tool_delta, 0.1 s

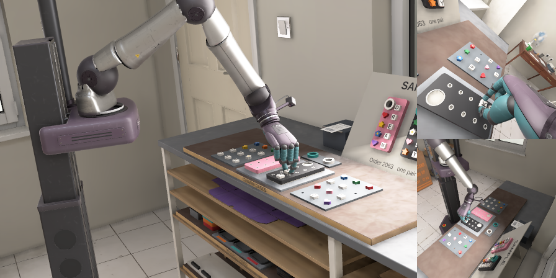R 174 575 1541, 0 100 0, 49 0 -87, 6, tips 15 31 124, 16 59 126, 7 45 62, -10 42 56, -22 41 51. Base. Camera 639, -3 29 96, 99 10 0

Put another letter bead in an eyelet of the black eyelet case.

R501500505500500500494t501508498i502492497m500500500r500500500l500500500 B500500500
